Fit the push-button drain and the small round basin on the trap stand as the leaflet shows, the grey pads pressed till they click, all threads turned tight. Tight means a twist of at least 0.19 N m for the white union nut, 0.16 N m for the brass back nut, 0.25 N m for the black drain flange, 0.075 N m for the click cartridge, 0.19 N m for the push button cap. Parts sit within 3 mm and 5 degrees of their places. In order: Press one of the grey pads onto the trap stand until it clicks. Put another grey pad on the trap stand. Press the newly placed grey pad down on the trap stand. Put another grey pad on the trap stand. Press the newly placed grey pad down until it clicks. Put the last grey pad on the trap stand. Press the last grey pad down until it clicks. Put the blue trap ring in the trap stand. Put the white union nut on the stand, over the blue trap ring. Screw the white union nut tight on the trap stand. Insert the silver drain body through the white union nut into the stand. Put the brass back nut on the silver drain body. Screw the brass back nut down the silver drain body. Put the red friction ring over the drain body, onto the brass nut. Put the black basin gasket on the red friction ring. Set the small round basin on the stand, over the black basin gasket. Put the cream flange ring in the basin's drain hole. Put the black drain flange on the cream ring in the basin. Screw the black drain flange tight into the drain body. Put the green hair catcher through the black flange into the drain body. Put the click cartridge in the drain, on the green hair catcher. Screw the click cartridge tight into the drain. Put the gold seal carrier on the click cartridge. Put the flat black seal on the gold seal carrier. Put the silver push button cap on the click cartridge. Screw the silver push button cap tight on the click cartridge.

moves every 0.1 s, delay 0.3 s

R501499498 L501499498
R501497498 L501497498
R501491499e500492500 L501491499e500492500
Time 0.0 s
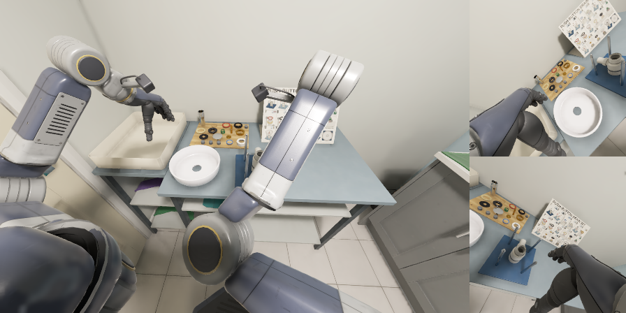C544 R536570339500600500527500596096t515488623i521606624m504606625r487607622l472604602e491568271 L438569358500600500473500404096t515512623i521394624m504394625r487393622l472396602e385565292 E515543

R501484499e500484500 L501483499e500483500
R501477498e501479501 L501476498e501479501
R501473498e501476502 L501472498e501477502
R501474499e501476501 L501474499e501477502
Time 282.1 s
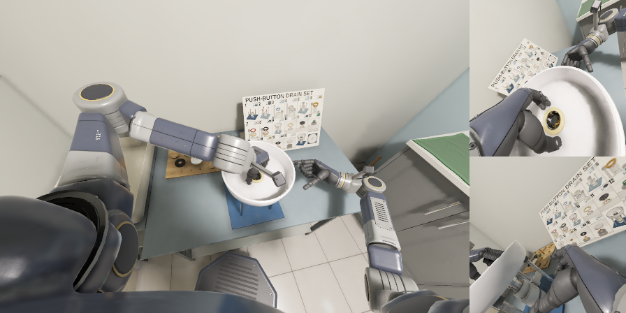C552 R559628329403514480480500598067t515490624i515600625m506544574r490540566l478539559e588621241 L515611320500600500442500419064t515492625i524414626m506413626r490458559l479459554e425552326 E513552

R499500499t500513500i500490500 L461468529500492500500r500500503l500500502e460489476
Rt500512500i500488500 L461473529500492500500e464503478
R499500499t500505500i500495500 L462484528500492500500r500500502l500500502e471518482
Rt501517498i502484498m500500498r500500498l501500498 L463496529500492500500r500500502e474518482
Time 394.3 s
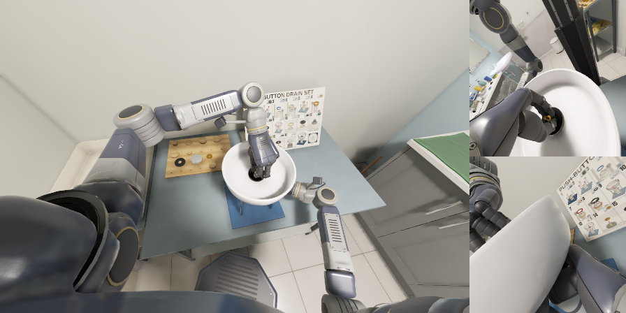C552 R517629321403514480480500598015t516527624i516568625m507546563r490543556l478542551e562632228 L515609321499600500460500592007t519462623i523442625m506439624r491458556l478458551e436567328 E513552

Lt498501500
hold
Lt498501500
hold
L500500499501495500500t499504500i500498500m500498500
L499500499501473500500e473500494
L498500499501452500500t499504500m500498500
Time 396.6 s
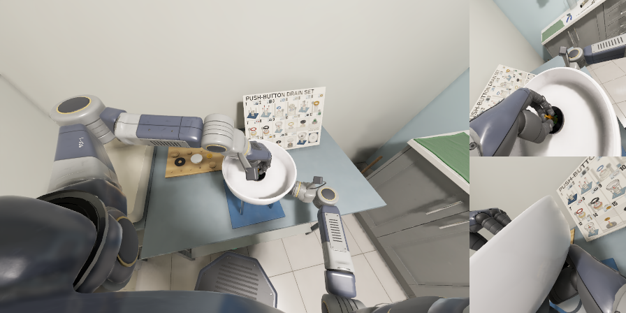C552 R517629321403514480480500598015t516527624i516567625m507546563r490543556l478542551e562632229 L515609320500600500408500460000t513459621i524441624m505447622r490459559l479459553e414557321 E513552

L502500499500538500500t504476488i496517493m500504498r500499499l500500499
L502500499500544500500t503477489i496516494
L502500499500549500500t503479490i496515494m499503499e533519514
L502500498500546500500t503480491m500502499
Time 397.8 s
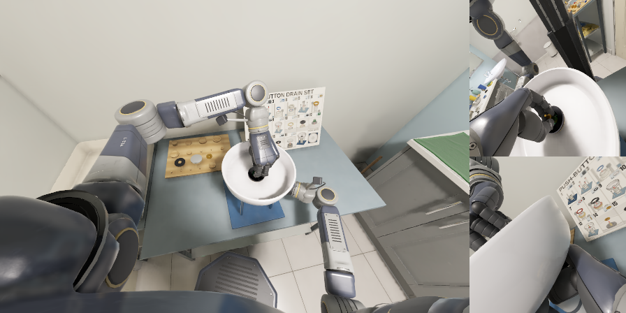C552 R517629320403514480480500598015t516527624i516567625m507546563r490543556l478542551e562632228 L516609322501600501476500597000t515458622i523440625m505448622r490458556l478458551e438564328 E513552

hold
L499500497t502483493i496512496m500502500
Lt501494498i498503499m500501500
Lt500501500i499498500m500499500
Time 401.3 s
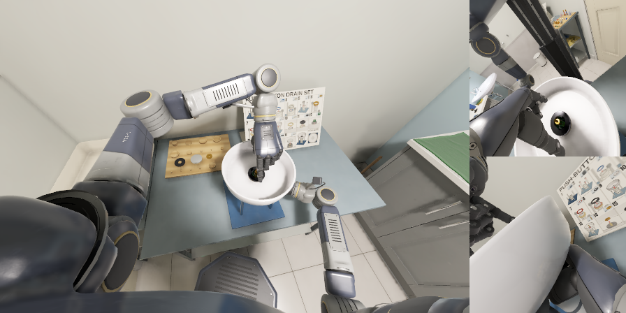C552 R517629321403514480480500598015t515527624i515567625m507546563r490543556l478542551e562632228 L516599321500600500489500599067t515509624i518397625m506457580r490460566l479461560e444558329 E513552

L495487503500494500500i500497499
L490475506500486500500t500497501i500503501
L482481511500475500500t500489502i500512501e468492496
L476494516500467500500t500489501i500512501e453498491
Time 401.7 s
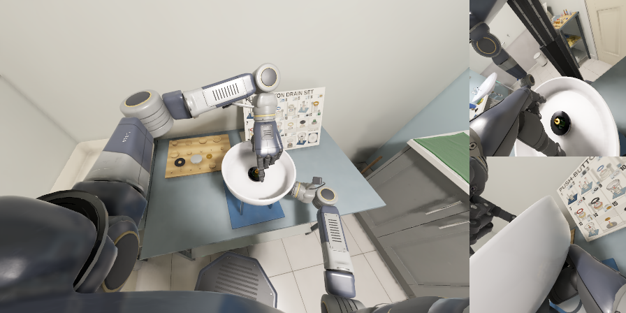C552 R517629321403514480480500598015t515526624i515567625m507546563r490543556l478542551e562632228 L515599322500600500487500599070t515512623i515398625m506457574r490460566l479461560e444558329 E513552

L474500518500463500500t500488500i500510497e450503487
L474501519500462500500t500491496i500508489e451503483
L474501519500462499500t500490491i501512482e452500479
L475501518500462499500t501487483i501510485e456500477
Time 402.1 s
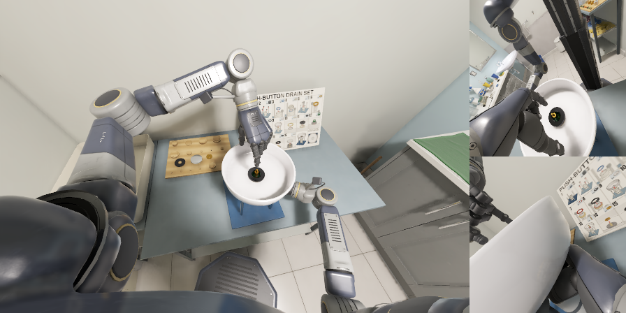C552 R517630321403514480480500598015t515526625i515567625m507546563r490543556l478542551e562632228 L507593328500600500449500586054t515502625i515409626m506456574r490460566l479461560e430556327 E513552

Rt500515496 L475501518500462500500i501503493e462497476
L475502518500463500500t500496491i500503498e466494475
L475504518500463500500t500497497e469493474
L476505519500464500500t499497500i500503498l500500499e472491474
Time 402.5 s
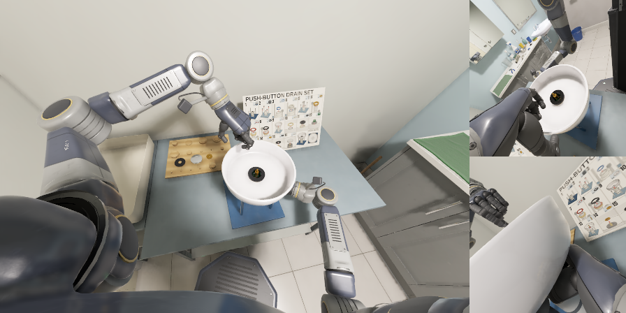C552 R517629321403514480480500598015t515526625i515567625m507546563r490543556l478542551e562632228 L496593337500600500410500543033t516487613i516423608m506456574r490460566l479461560e409556318 E513552

L477512520501466500500t500498499i500501500l500500499e478493477
L478520521501469500500t500497499i500504499e483496481
L480529522500472500500t501499500i500499501l500500501e490499488
L482536523500474500500l500500501e494502493
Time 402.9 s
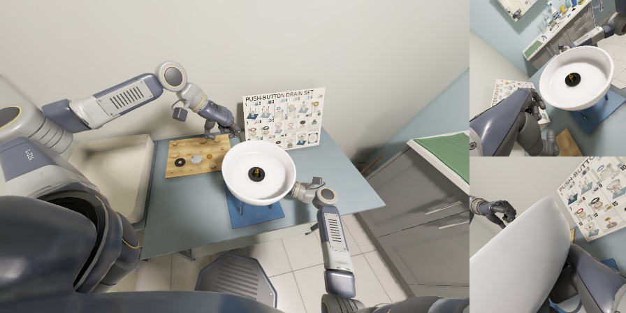C552 R517629321403514480480500598015t515527625i515567625m507546563r490543556l478542551e562632229 L485596346500600500401500488027t516483607i516425607m506456574r490460566l479461559e395553307 E513552

L483544525500476500500t500501500e497508498
Re501500500 L483549526501478500500e502513503
L484552526501480500500e504516507
L484552525500480500500
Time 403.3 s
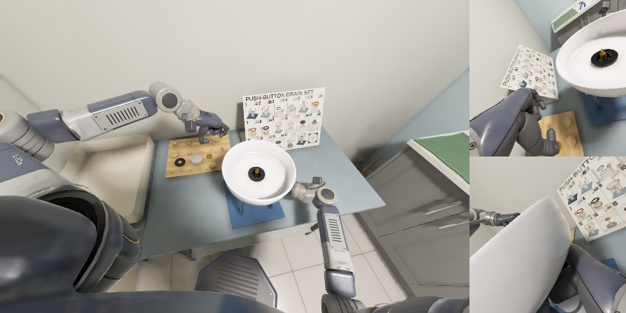C552 R517629321403514480480500598015t515526625i515567625m507546563r490543556l478542551e562632229 L477610357500600500415500448026t516481607i516425608m506456574r490460566l478461560e390552301 E513552

L484552526500479501500
L484553526501480501500
L486550522501483501500e512531508
L489545516501486501500e513529507
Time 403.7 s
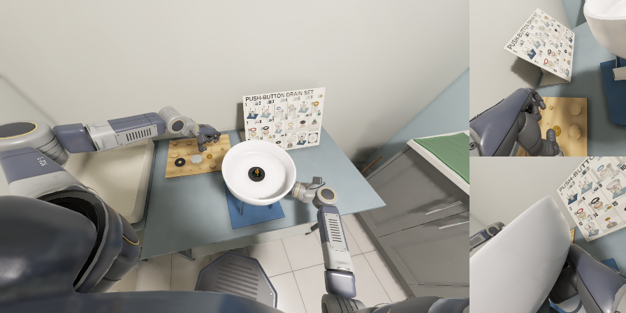C552 R517629321403514480480500598015t515526625i515567625m507546563r490543556l478542551e562632229 L469633369501600499435500424027t516482606i516424608m506456574r490460566l478461560e391559303 E513552

L494528509501491501500
L499510503
hold
hold
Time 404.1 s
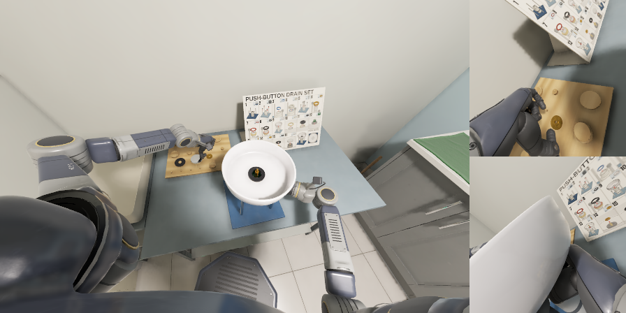C552 R517629321403514480480500598015t515526625i515567625m507546563r490543556l478542551e562632228 L464653377500600500455500411027t516482606i516424608m506456574r490460566l478461560e396572306 E513552

hold
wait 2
L500509498
L499518498
L499519498
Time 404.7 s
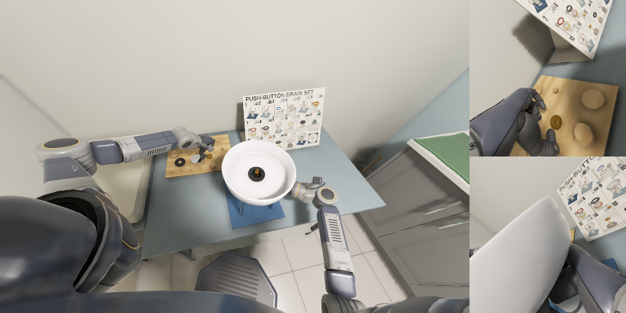C552 R517629321403514480480500598015t515526625i515567625m507546563r490543556l478542551e562632228 L464654378500600500456500410027t516482606i516424608m506456574r490460566l478461560e397574306 E513552

L500514498
L500507499500500500500
hold
hold
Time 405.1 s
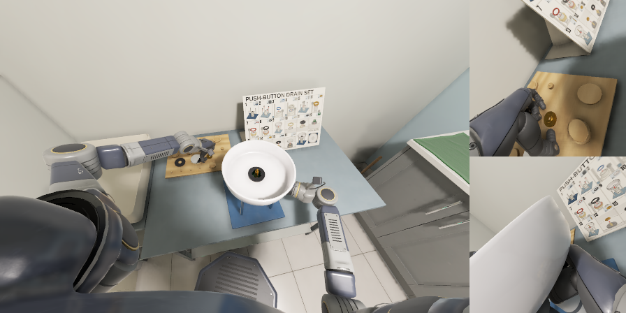C552 R517629321403514480480500598015t515526625i515567625m507546563r490543556l478542551e562632228 L463661378500600500456500410027t516482606i516424608m506456574r490460566l478461560e398578306 E513552

Lt500496500i500504500
Lt501495500i501505500
hold
Li501505500
Li500505500
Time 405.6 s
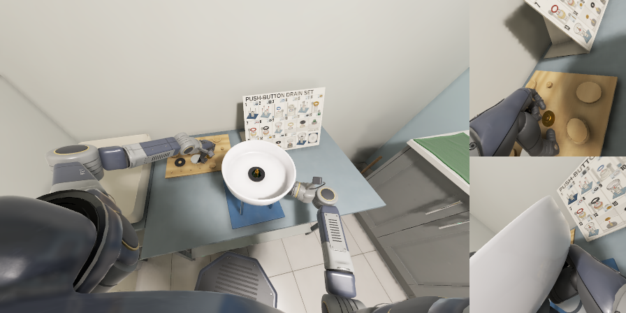C552 R517629321403514480480500598015t515526625i515567625m507546563r490543556l478542551e562632229 L463662378500600500456500410024t516480606i516426607m506456574r490460566l478461560e398579306 E513552

Lt500499500
Lt500497500i500504501
Lt500496500i500504501
Lt501496500i501505500
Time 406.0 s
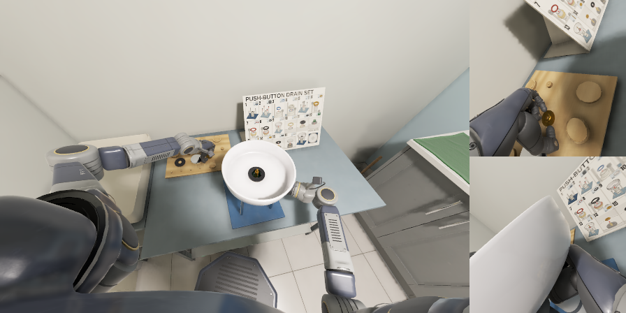C552 R517629321403514480480500598015t515526625i515567625m507546563r490543556l478542551e562632229 L463662378500600500456500410017t517477606i517432607m506456574r490460566l478461560e398579306 E513552

Lt500500499i500501500
Lt500498498i500503498m500500499r500499499l501500499
Rt500516495i503485496 Lt500496498i500504498m500500497r500500497l501500497
hold
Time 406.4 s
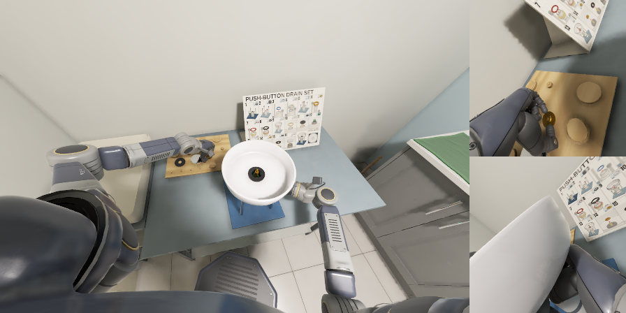C552 R517629321403514480480500598015t515526625i515567625m507546563r490543556l478542551e562632229 L463662378500600500456500410014t517475607i518435608m506456574r490460566l478461560e398579306 E513552

Lm500500497r500500497l501500497
Li501505498m500500497r500500497l501500497
Lm500500497r500500497
hold
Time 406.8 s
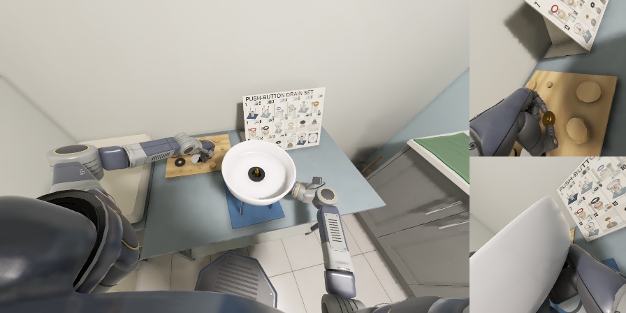C552 R517629321403514480480500598015t515527624i516567625m507546563r490543556l478542551e562632229 L463662378500600500456500410014t517474607i517434608m506456571r490460563l479461557e398579306 E513552

L501498499m500500497r500499498l500499498
L502485498e498490502
L505470495e494481501
L511458487500501500500m500499498r499499498l500499499e492476500
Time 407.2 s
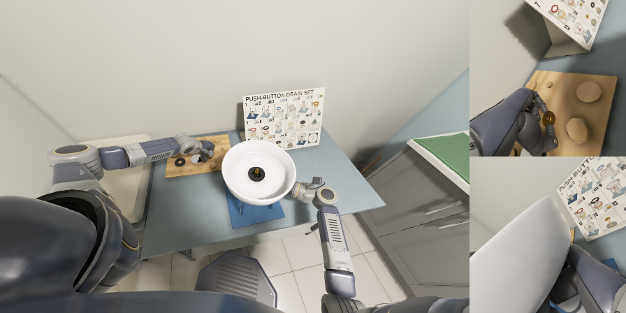C552 R517629321403514480480500598015t515527624i516567625m507546563r490543556l478542551e562632229 L463662378500600500456500410014t517474607i518434608m506456568r491460560l480461555e398579306 E513552

L517451480500502500500e492475499
L520448478500502500500e494473500
L521448477500502500500e496471501
L521448477499502500500e498470502
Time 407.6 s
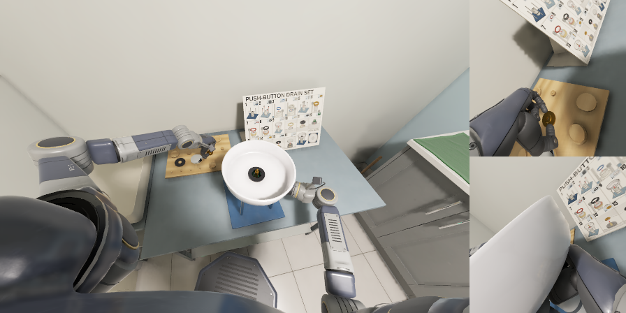C552 R517629321403514480480500598015t515526624i516567625m507546563r490543556l478542551e562632228 L467648374500600500456500410014t517474607i518434608m506456565r490459558l479459553e396572306 E513552

L520448477499502500500e502470502
L521448477499503500500e503470503
L522449476e506471504
L522452475500502500500e508472504
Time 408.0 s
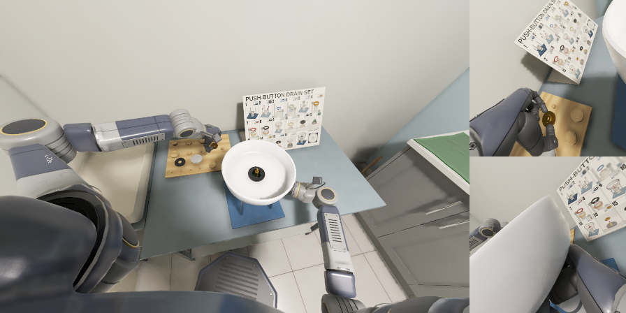C552 R517629321403514480480500598015t515527624i516567625m507546563r490543556l478542551e562631229 L476625364500600500453500412014t517474607i518434608m506455565r490459558l479459553e394559306 E513552

L523457474500503500500e510483506
L526465472e512495511
L529476469499503500500e517498515
L532488465500503500500e522506520
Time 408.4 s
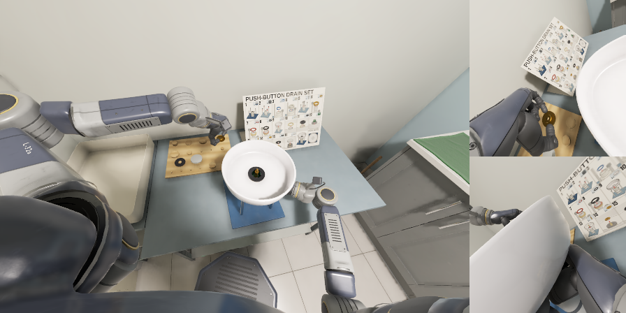C552 R517629321403514480480500598015t515527624i516567625m507546563r490543556l478542551e562632229 L485603354500600501450501413014t517474607i518434608m506455565r490459558l479459553e396547307 E513552

L534498462500503500500e529508523
L537506459500504500500e535501524
L538512459500504500500e541499524
L533517464499503500500e540501520
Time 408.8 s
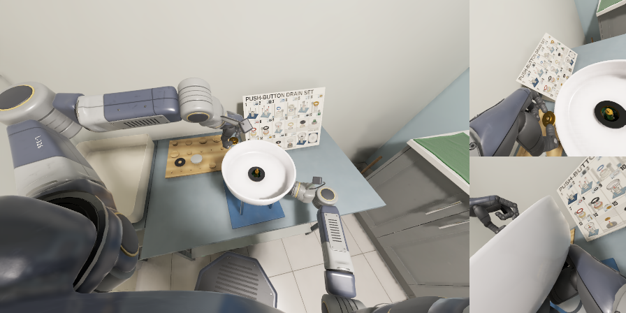C552 R517629321403514480480500598015t515527624i516567625m507546563r490543556l478542551e562632229 L498595340500600500446500416014t517474607i518434608m506455565r490459558l479459553e403546313 E513552

Rt501516496 L525519471499503500500
L513512484
hold
L499500499
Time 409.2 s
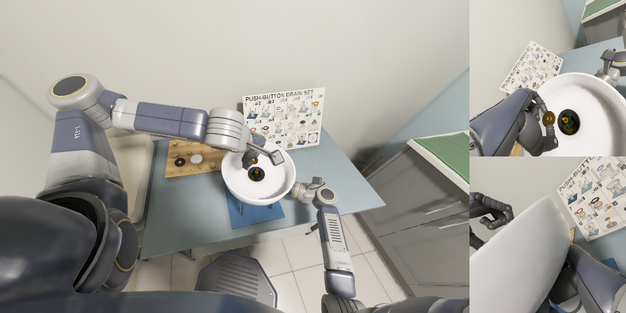C552 R517629321403514480480500598015t515527624i516567625m507546563r490543556l478542551e562631229 L513601323500600500442500419014t517474607i518434608m506455565r490459558l479459553e419546323 E513552

hold
hold
hold
hold
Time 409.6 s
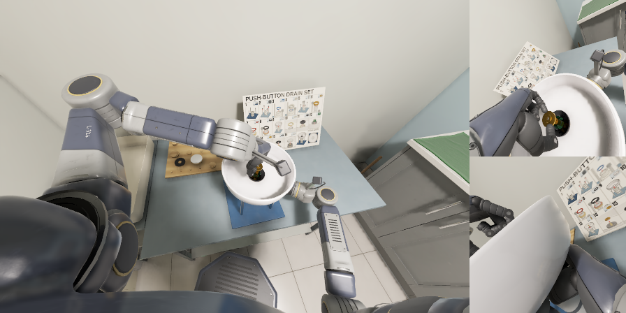C552 R517629321403514480480500598015t515527624i516567625m507546563r490543556l478542551e562632229 L515603321500600500441500419014t517474607i518434608m506455565r490459558l479459553e425547325 E513552

hold
L500507499
L501515500
L501516499
L500513499
L500507499
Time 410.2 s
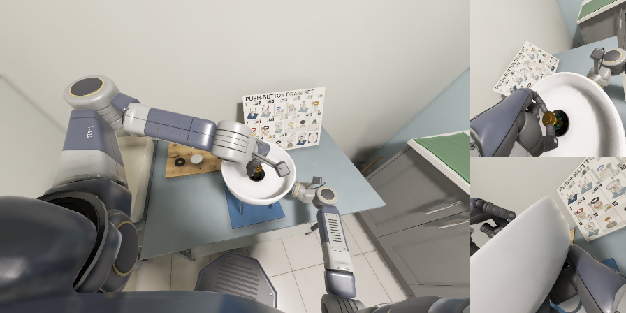C552 R517629321403514480480500598015t515527624i516567625m507546563r490543556l478542551e562632229 L515605321500600500441500419014t517474607i518434608m506455565r490459558l479459553e424548325 E513552

L500502499
hold
hold
hold
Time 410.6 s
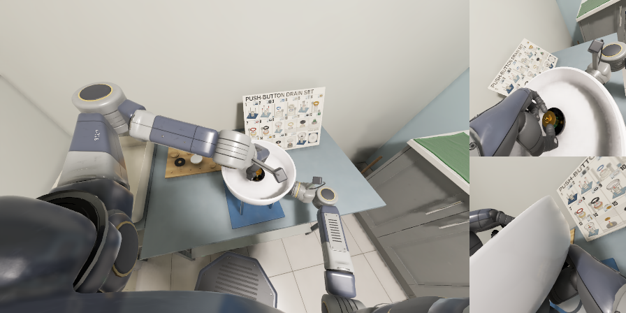C552 R517629321403514480480500598015t515527624i516567625m507546563r490543556l478542551e562632228 L515610321500600500441500419014t517474607i518434608m506455565r490459558l479459553e425552326 E513552

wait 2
Lt499498499i500503499
Lt499500500i500501500
Rt502516496i501485496 Lt500502500i500498500
Lt500504501i500497500
Lt500505500i500494500r500500501
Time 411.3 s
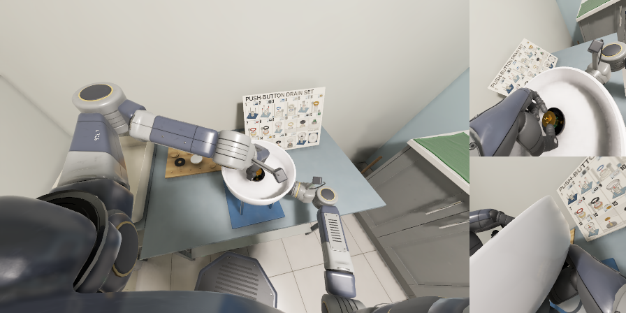C552 R517629321403514480480500598015t515527624i516567625m507546563r490543556l478542551e562632229 L515610321500600500441500419014t517474607i517434608m506455565r490459558l479459553e425552326 E513552

Li499494500m500501505r500500502l500501503
Lm500500506l500501504
Lm500500506r500501505l500501503
Lm500500505
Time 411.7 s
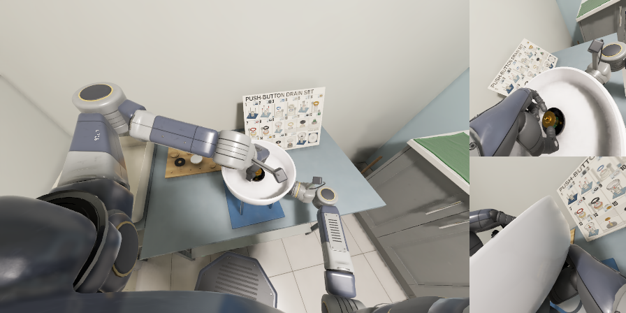C552 R517629321403514480480500598015t515527624i515567625m507546563r490543556l478542551e562632229 L515610321500600500441500419021t517478607i517430608m506455565r490459558l479459553e425552326 E513552

Lt500500499r500500504l500500502
Lm500501503r500500502
Lr500500502
Lm500500501r500500502l501500502
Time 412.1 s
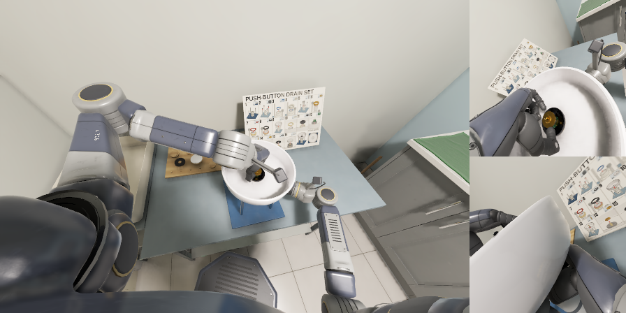C552 R517629321403514480480500598015t515527624i515567625m507546563r490543556l478542551e562632229 L515610321500600500441500419023t517479607i516427608m506456572r490460563l478460556e425552326 E513552

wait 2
L500493499l500501501e501492499
L500485499
L500477499
L499475499
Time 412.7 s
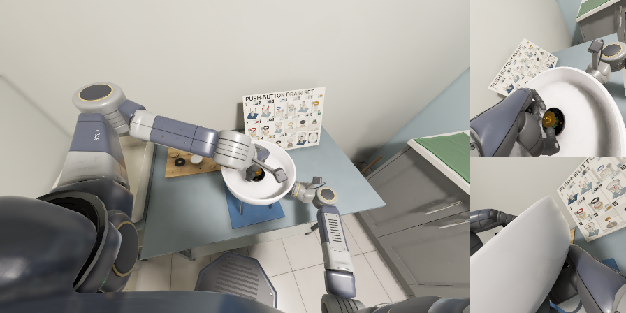C552 R517629321403514480480500598015t515527624i515567625m507546563r490543556l478542551e562632229 L515610321500600500441500419023t517479606i516427608m506456574r490460566l479460559e425552326 E513552

L499483499
hold
hold
hold
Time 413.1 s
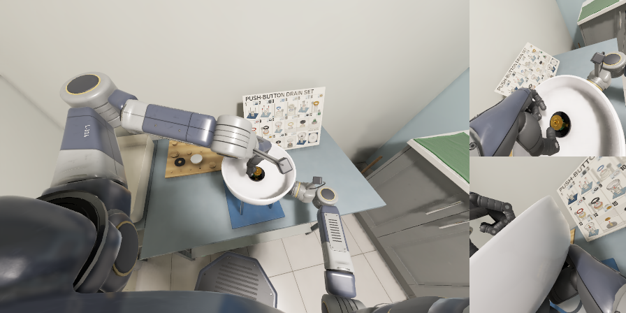C552 R517629321403514480480500598015t515527624i515567625m507546563r490543556l478542551e562632229 L515600321500600500441500419023t517479606i516427608m506456574r490460566l478461560e425547325 E513552

Lt500501502i500499502
Lt500505509i500492510m499499511
Lt501515516i501480516m498486535
Rt500516496 Lt500526515i505473513m499463547
Lt499526509i507478506m501442538
Lm502456517
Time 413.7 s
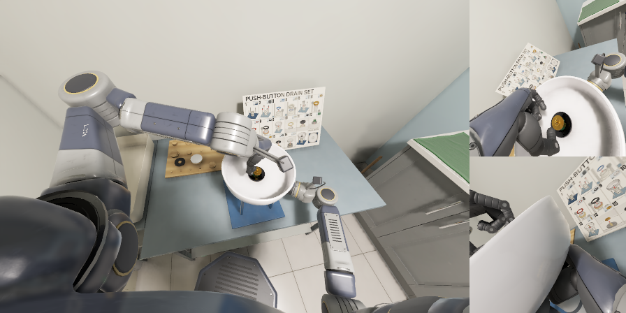C552 R517629321403514480480500598015t515527624i515567625m507546563r490543556l478542551e562632229 L515600321500600500441500419025t517481609i516424612m506457577r490460566l478461560e424546325 E513552

Lt498507499i503496499m502473502
Lt499503499m501488499
Li501499500
hold
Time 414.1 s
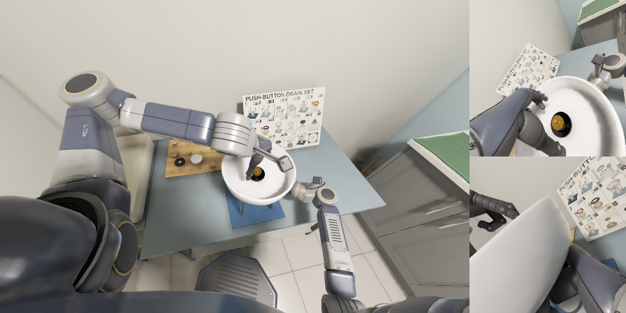C552 R517629321403514480480500598015t515527624i515567625m507546563r490543556l478542551e562632229 L515600321500600500441500419094t516509624i522395625m506405626r490460566l478461560e424546325 E513552

hold
L480490510500498500500t500489501i500511501m500507500
L460481520500496500500t500484501i500512501m500512500e451495478
L451481523501496500500t499485501i500512500m500512500e445495470
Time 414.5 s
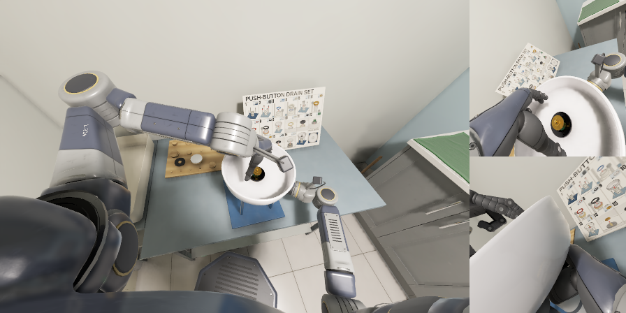C552 R517629321403514480480500598015t515527624i515567625m507546563r490543556l478542551e562632229 L515600321500600500441500419096t515512623i524394624m507394625r490460566l478461560e424546325 E513552

L452486522501497500500t499493500i500510500m500512500e451503468
L455495522500497500500t500495500i500506500m500505500e457509467
L457505522499496500500i500505500m500505500
L459516521500496500500t500497500i500501500m500501500
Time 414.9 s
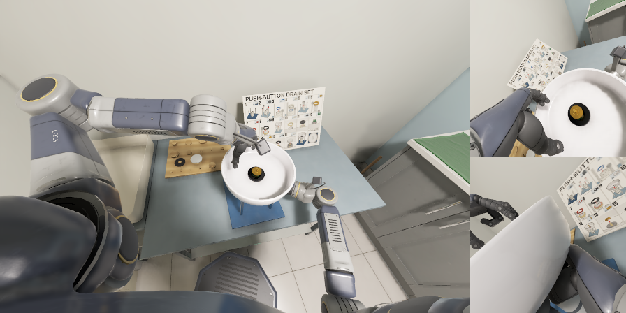C552 R517629321403514480480500598015t515527624i515567625m507546563r490543556l478542551e562632229 L501594328500600500445500417078t515498624i524406625m507404625r490460566l478461560e408545317 E513552

L460524520500497500500t500493500i500503500m500503500r500500498l500499498
L460531519500497501500t500498500i500501500m500501500r499500500l501500500e477521470
Re500500500 L461535519500497501500t500501500m500502500r500500501e481520470
L462536519501497500500r500500501e484523471
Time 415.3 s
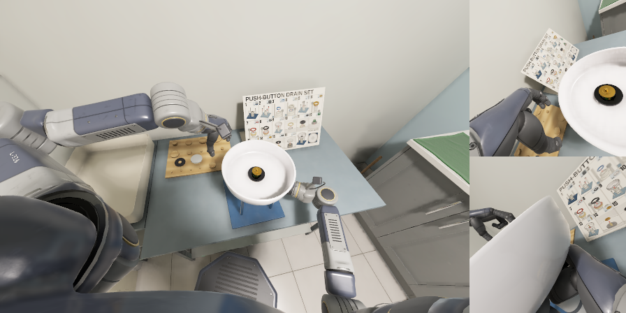C552 R517629321403514480480500598015t515527624i515567625m507546563r490543556l478542551e562632229 L482596339501600500449500414066t515493624i524413625m507411625r490460566l478461560e391552302 E513552

L462536519501496500500e488522474
L461536519500496500500m500501500e492521477
L461537519500497500500e494520479
L462537519501497500500e497517484
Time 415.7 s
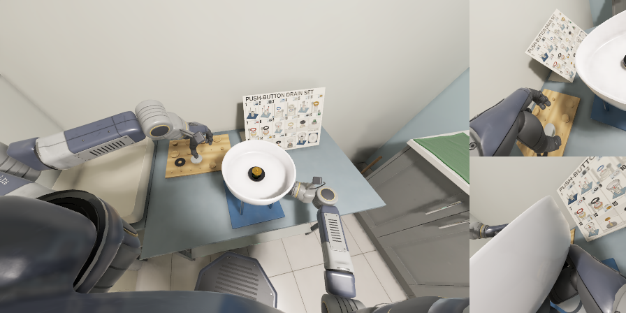C552 R517629321403514480480500598015t515527624i515567625m507546563r490543556l478542551e562632229 L465611348500600500453500412063t515492624i524414625m507413625r490460566l479461560e382562289 E513552

L462536519501497500500e498515487
L462536519500497500500e500515491
L462536518500497501500e502516495
L468535515501497501500e503516497
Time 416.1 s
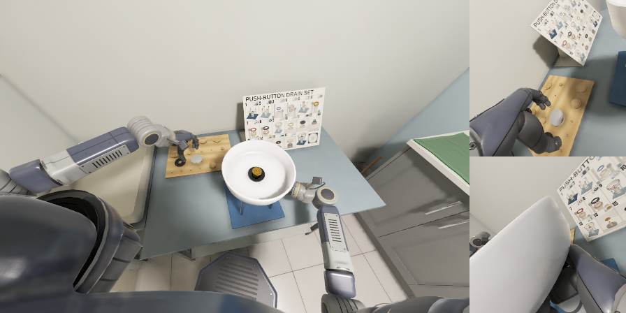C552 R517629321403514480480500598015t515527624i515567625m507546563r490543556l478542551e562632229 L448628357501600500458500409064t515492624i524414625m507413625r490460566l479461560e379570280 E513552

L477532511501497500500e504515500
L488519506
hold
L501499499
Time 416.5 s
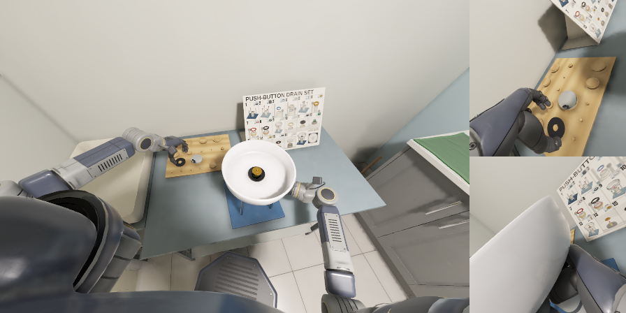C552 R517629321403514480480500598015t515527624i515567625m507546563r490543556l478542551e562632229 L431644365500600500462500408064t515492624i524414625m507414625r490460566l479461560e380577277 E513552

hold
hold
hold
hold
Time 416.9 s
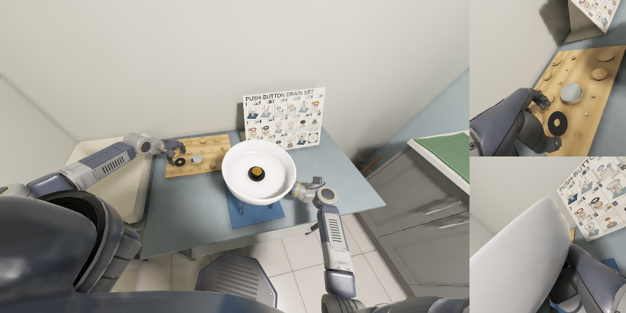C552 R517629321403514480480500598015t515527624i515567625m507546563r490543556l478542551e562632229 L428649367500600500463500407064t515492624i524414625m507414625r490460566l479461560e380579277 E513552

L501498499
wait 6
L500509499
L500518499
L500519499
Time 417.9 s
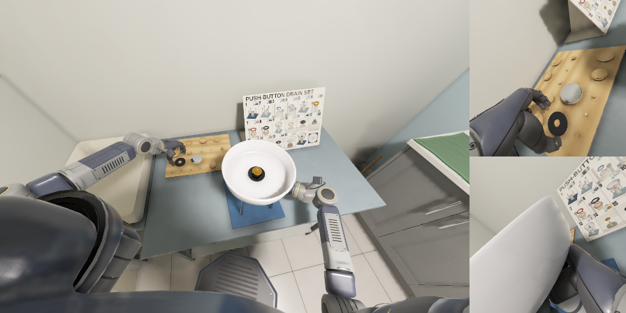C552 R517629321403514480480500598015t515527624i515567625m507546563r490543556l478542551e562632229 L428649367500600500463500407064t515492624i524414625m507414625r490460566l479461560e380579277 E513552

L500514499
L501507499
L501502499
hold
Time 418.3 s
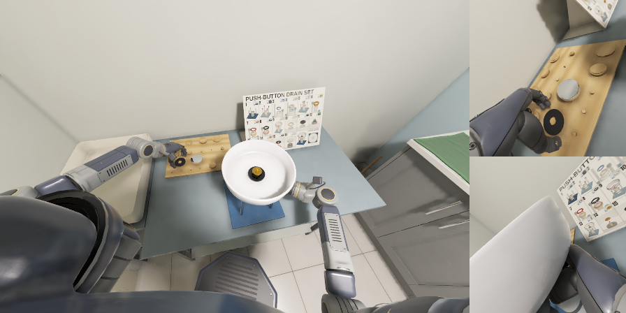C552 R517629321403514480480500598015t515527624i515567625m507546563r490543556l478542551e562632229 L428655367500600500463500407064t515492624i524414625m507414625r490460566l479461560e382583277 E513552

Lt500496500i500505500m500504500
Lt500490500m500511500
Lt500495500i500505500m500507500
Lt500496500i500505500m500505500
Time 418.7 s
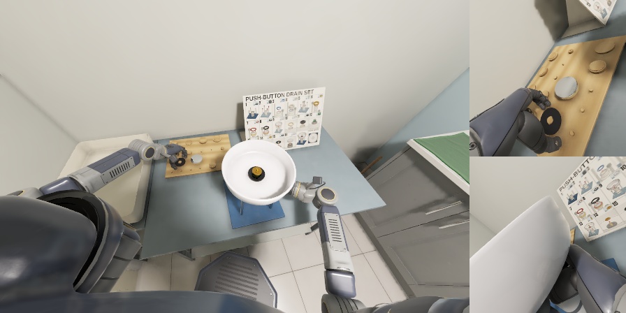C552 R517629321403514480480500598015t515527624i515567625m507546563r490543556l478542551e562632229 L428657367500600500463500407064t515492624i524414625m507414625r490460566l479461560e382584277 E513552

Lt500497500i500505500m500503500
Li500504500
Lt500498500i500501500m500501500l500500499
Lt500497500m500501500r500500497l500500498
